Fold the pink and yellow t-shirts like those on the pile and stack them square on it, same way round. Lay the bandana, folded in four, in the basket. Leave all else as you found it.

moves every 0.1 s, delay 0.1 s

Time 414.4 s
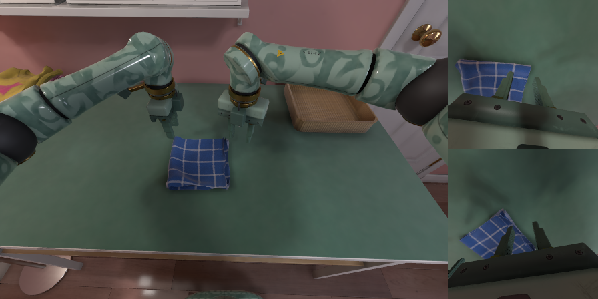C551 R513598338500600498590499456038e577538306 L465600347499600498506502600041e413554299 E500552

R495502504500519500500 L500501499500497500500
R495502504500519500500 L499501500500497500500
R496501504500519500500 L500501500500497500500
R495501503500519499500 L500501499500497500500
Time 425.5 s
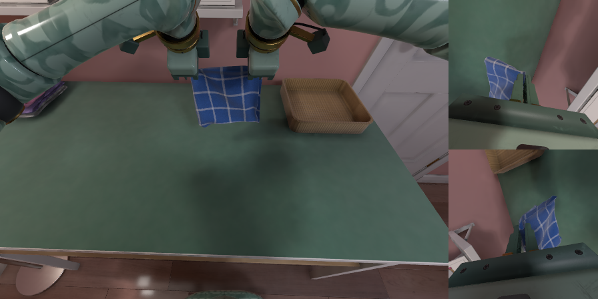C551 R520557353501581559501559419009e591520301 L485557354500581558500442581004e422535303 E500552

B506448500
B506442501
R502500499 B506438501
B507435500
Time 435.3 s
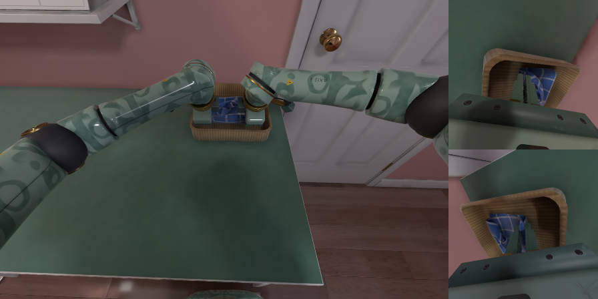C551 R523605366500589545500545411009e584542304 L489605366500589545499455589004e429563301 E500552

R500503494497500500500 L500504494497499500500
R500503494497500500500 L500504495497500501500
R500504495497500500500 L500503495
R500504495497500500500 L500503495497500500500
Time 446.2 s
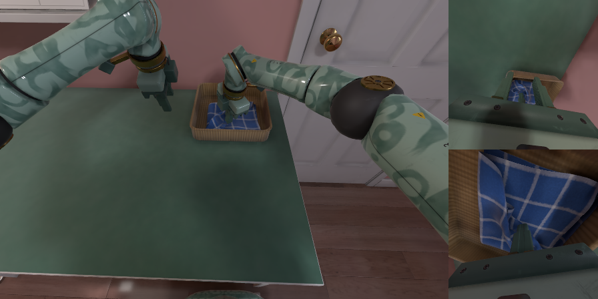C551 R507612370492598516549518415000e558545306 L466578353500597526499474597041e409546299 E500552

R504501494498508500500
R504501494498507499500
R503500495499505499500
R502500496499503500500
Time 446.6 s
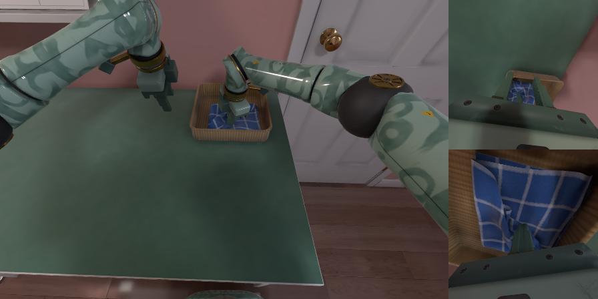C551 R509612367494599515540516410000e560544307 L466578353500597526499474597041e409546299 E500552

hold
hold
hold
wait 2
R500500500
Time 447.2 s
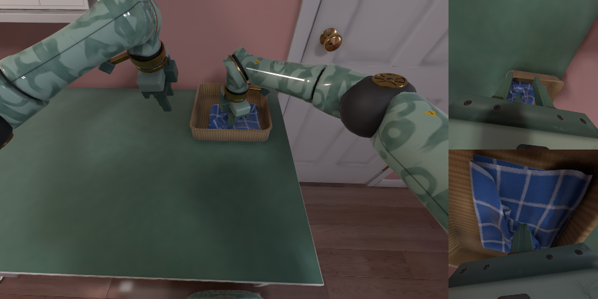C551 R509612367493599514539516409000e560544307 L466578353500597526499474597041e409546299 E500552

R499500502501501500500
R498500504
R498500505501500500500
R497499506502500501500
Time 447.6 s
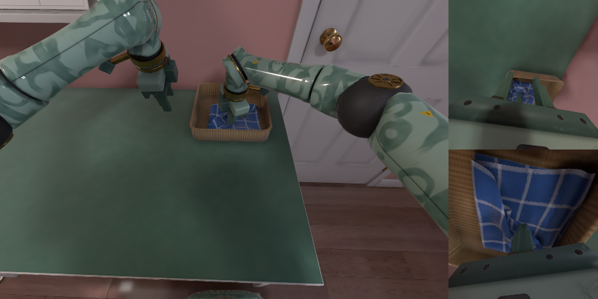C551 R508612369493599515539516409000e558544306 L466578353500597526499474597041e409546299 E500552

R497499506
R497499506
R497499506502500500500
R497499506502500501500
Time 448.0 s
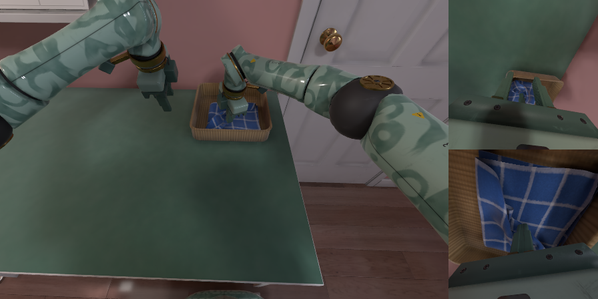C551 R507611371493598517538519410000e555545306 L466578353500597526499474597041e409546299 E500552

R498499506502500501500
R498500505
R497500505502500501500
R497499505
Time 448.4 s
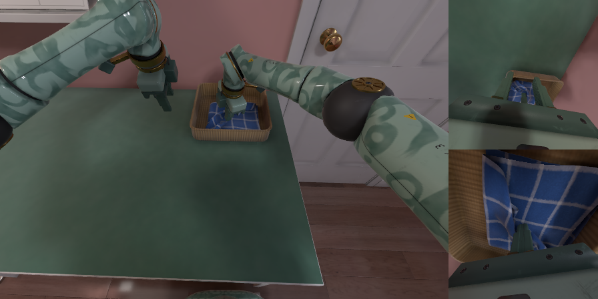C551 R506611374491598519538521410000e553545306 L466578353500597526499474597041e409546299 E500552

R499499504
R500500502
hold
hold
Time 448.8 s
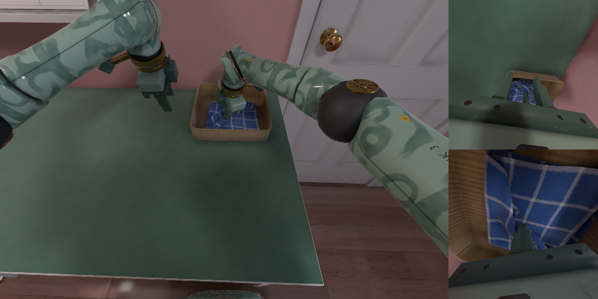C551 R505611375491598520538522410000e551546305 L466578353500597526499474597041e409546299 E500552

R500496499
R501492498501500500514
R503488496
R505485495501499500521
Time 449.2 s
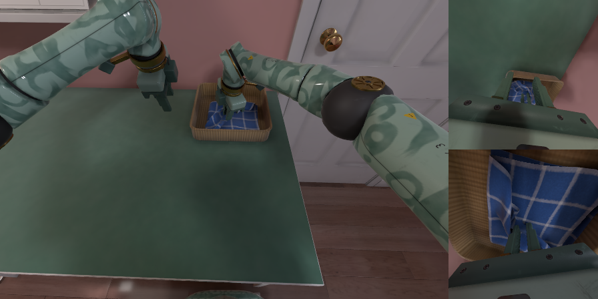C551 R506609374491597521538523410014e555544306 L466578353500597526499474597041e409546299 E500552

R507485494501499500500
R509488493501500500509
R509491493501500500500
R507493495
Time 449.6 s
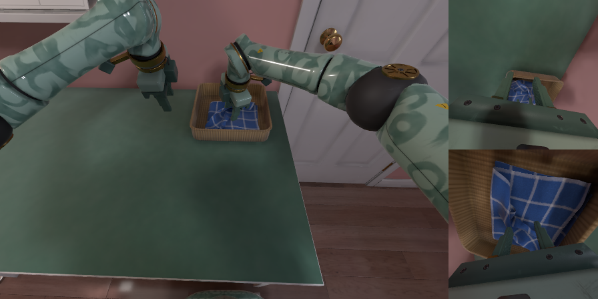C551 R509603372491597523539525411044e563540307 L466578353500597526499474597041e409546299 E500552

hold
hold
hold
R499500499500497498500
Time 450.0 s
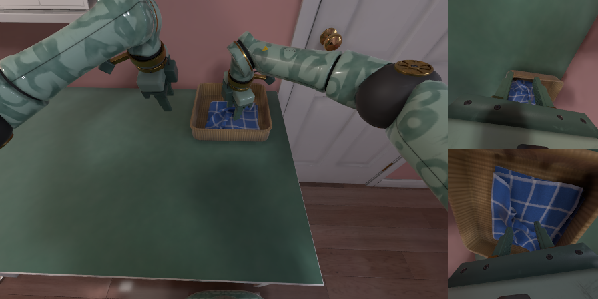C551 R510603371491597522539524411044e564540307 L466578353500597526499474597041e409546299 E500552

R498500499500493497497
R496500500500489496500
R494500500500486494500
R495500500500485493500
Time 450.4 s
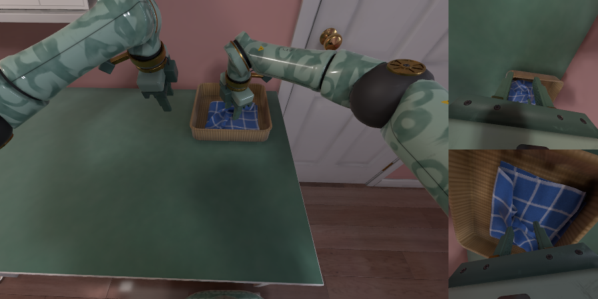C551 R508603372494598521556520420041e560539307 L466578353500597526499474597041e409546299 E500552

R495501500500485494497
R496502500499485494500
R497502500499485493500
R497502500500485493500
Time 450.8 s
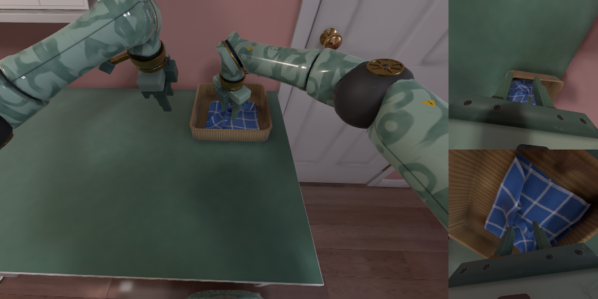C551 R507604372499598519572514432038e553539306 L466578353500597526499474597041e409546299 E500552

R497502501500485494497
R498504501499484494500
R497506501499484495500
R497507501499484495500
